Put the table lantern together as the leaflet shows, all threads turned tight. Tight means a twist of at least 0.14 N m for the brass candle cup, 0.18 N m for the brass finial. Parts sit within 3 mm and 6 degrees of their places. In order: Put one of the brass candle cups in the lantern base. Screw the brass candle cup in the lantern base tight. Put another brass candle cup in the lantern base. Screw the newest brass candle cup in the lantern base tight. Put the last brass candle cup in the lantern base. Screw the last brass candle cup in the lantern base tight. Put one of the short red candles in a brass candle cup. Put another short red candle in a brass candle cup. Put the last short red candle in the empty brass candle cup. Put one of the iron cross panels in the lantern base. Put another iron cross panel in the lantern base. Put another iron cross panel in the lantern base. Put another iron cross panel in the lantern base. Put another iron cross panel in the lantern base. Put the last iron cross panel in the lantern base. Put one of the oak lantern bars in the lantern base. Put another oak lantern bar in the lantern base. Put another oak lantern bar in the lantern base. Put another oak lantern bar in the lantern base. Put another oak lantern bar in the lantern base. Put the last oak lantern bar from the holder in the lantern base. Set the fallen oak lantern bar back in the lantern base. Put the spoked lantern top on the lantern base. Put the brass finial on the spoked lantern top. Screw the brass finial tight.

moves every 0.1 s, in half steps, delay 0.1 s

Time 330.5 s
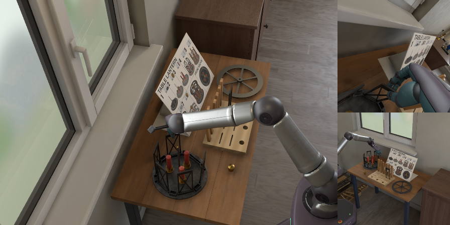C550 R486862526502600501480500598005t515536625i524556626m507556625r490543556l478542551e571771478

Rr500498506l500499504
Rr500499504l501499503
Rr500500503l500501504
Rr500500502l501499504
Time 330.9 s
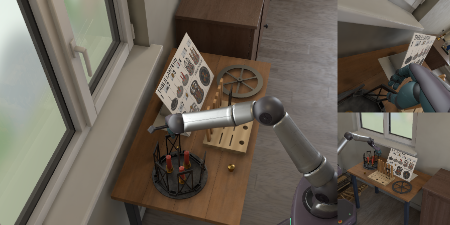C550 R486862526502600501480500598013t515533625i524561625m507560625r490540561l478540555e571771478

Rr500500502l501499504
R503496499r500500502
R503492499r500500502l500500501
R503490499r500500502
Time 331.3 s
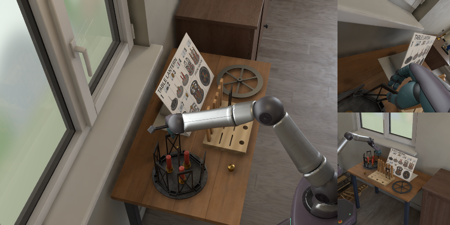C550 R486862526502600501480500598013t515533625i524561625m507560625r490540564l479539559e571771478

R502490501
R502488501
R502486501
R503482499
